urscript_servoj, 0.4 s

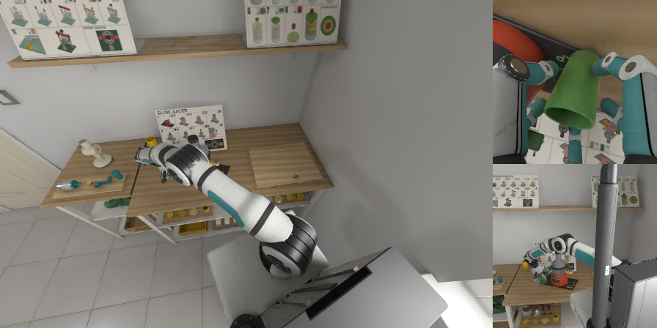R joints -29 71 52 -32 59 33, 740 246 834, 24 -38 -89, 96 26 14, 72, tips 0 -44 147, 44 -14 147, 25 35 147, -26 36 147, -43 -14 147. Torso joints 707. Base. Camera 11 155 1647, 55 -28 -78, -45 -89 0
servoj([-0.5030, 1.2422, 0.9118, -0.5513, 1.0315, 0.5714])
rq_move(139)
set_thumb([0.000, -0.044, 0.147])
set_index([0.044, -0.014, 0.147])
set_middle([0.025, 0.035, 0.147])
set_ring([-0.026, 0.036, 0.147])
set_little([-0.043, -0.014, 0.147])
set_torso([0.707])
set_base([0.000, 0.000, 0.0000])

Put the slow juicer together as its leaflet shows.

servoj([-0.5182, 1.1731, 0.9532, -0.5418, 1.0614, 0.5679])
rq_move(158)
set_thumb([0.000, -0.036, 0.147])
set_index([0.037, -0.012, 0.147])
set_middle([0.021, 0.029, 0.147])
set_ring([-0.022, 0.030, 0.147])
set_little([-0.036, -0.012, 0.147])
